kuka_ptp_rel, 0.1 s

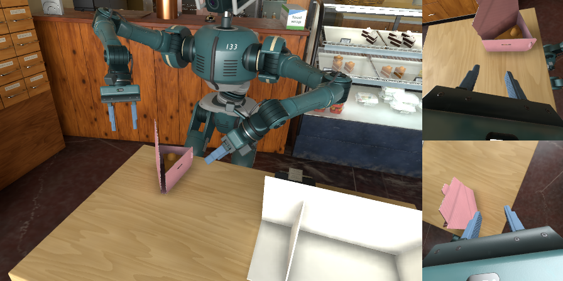R joints 117 31 -118 86 -71 54 14, 584 -113 185, 34 26 -90, 59 -81 0, 50. L joints 89 50 -90 81 -57 61 -82, 564 174 143, 15 -67 -73, -94 12 -31, 56. Torso joints 328. Base. Camera 1206 406 602, -80 -31 -51, -38 93 4

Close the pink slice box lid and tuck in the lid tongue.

R: PTP_REL {A1 0.05, A2 -0.96, A3 0.13, A4 -0.07, A5 -0.09, A6 -0.07, A7 0.96}
L: PTP_REL {A1 0.03, A2 0.03, A3 -0.01, A4 0.07, A5 0.00, A6 -0.02, A7 0.03}
